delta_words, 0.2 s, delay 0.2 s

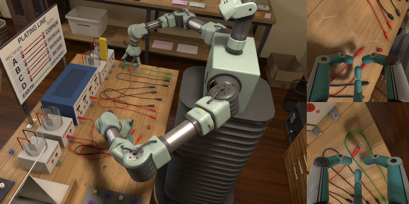R -86 947 1328, -10 99 -2, 96 11 25, 31, tips 0 -24 133, 20 12 133, -20 12 133. L -69 952 771, 32 82 48, 44 -58 69, 23, tips 0 19 132, 17 -10 133, -17 -10 132. Base. Camera 1829, 4 69 72, 100 -6 0

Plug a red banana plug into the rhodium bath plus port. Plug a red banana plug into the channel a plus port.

R down 2 away 1 tipaway 0 close 1t500500500i500500500m500500500 L right 2 down 6 away 1 tipaway 1 ccw 3t500500501i501500500m500500500 B500500500
